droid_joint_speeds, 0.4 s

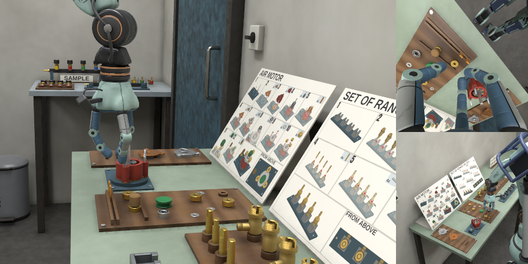R joints 17 6 131 6 35 -126, 317 -97 106, 1 2 -100, -24 97 2, 29, tips 0 -42 147, 11 7 147, -12 7 147. Torso joints 277. Base. Camera 225 -1052 364, 27 94 -22, 96 -26 4

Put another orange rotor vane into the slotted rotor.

[0.09, 0.23, 0.10, 0.01, -0.34, 0.40, 0.79, 0.000, 0.000, 0.000, 0.000, 0.000, 0.000, 0.000, 0.000, 0.000, 0.000, 0.000, 0.000, 0.000]
